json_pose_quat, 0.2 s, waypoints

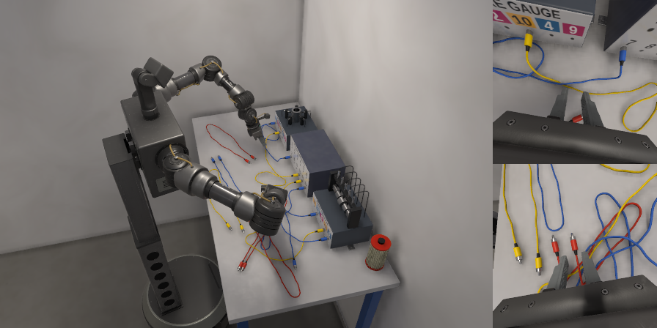R 388 -282 61, 1 46 -89, 100 -2 0, 26. L 613 160 87, 37 -11 -92, -29 -96 0, 26. Base. Camera -83 -1320 1413, 27 69 -67, 91 -41 -4
{"right": {"position": [0.388, -0.282, 0.061], "rotation": [0.164, -0.693, -0.681, -0.168], "gripper": 0.026}, "left": {"position": [0.613, 0.160, 0.087], "rotation": [0.030, 0.970, -0.145, 0.195], "gripper": 0.026}, "base": [0.000, 0.000, 0.000]}

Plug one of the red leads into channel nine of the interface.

{"right": {"position": [0.388, -0.282, 0.062], "rotation": [0.164, -0.696, -0.679, -0.168]}, "left": {"position": [0.598, 0.164, 0.084], "rotation": [0.048, 0.953, -0.225, 0.199]}}
